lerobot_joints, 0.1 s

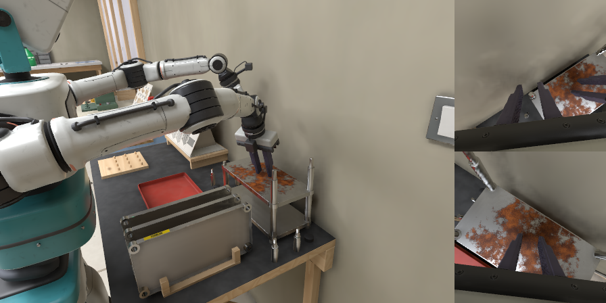R joints 97 -3 -118 47 108 -56 21, 658 20 159, 31 15 -94, 44 -90 0, 35. L joints 98 25 -93 56 92 -65 8, 718 166 281, 46 -20 -87, -40 -92 0, 34. Torso joints 384. Base. Camera 192 -678 582, 39 84 -38, 89 -44 -5
{"right_j1.pos": 97.3, "right_j2.pos": -2.5, "right_j3.pos": -118.0, "right_j4.pos": 46.6, "right_j5.pos": 108.3, "right_j6.pos": -56.1, "right_j7.pos": 20.6, "right_grip.pos": 28, "left_j1.pos": 98.1, "left_j2.pos": 25.1, "left_j3.pos": -93.2, "left_j4.pos": 56.2, "left_j5.pos": 91.8, "left_j6.pos": -64.7, "left_j7.pos": 8.5, "left_grip.pos": 26, "t1.pos": 384.2, "forward.pos": 0.0, "left.pos": 0.0, "turn_left.pos": 0.0}

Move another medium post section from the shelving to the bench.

{"right_j1.pos": 95.4, "right_j2.pos": -3.3, "right_j3.pos": -118.2, "right_j4.pos": 44.5, "right_j5.pos": 108.3, "right_j6.pos": -55.6, "right_j7.pos": 19.4, "right_grip.pos": 28, "left_j1.pos": 96.1, "left_j2.pos": 24.9, "left_j3.pos": -93.2, "left_j4.pos": 55.5, "left_j5.pos": 91.1, "left_j6.pos": -63.1, "left_j7.pos": 7.9, "left_grip.pos": 26, "t1.pos": 383.4, "forward.pos": -0.2, "left.pos": -0.1, "turn_left.pos": 0.0}
